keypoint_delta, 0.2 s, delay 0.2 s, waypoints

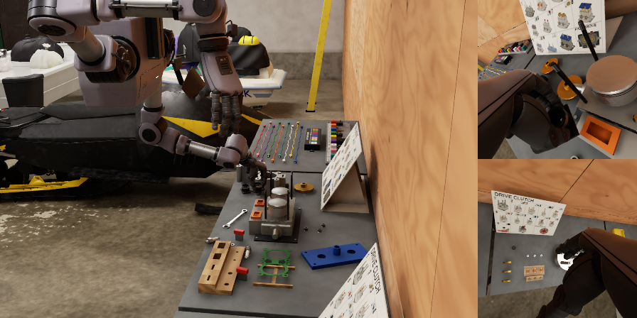R -58 302 1152, -36 89 29, 61 46 -64, 96, tips 15 -12 123, 26 105 124, 5 106 125, -16 106 122, -40 102 103. L 56 834 2024, 0 100 -1, -69 0 -72, 26, tips 15 -26 124, 22 -67 125, 5 -68 125, -12 -43 56, -28 -39 51. Base. Camera 1753, -1 33 94, 100 2 0

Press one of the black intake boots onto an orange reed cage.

R500500499501499501500501502t500500500 L503502479517500508485500496t505461482i498522493m500520492r500501500l500501501 B500500500
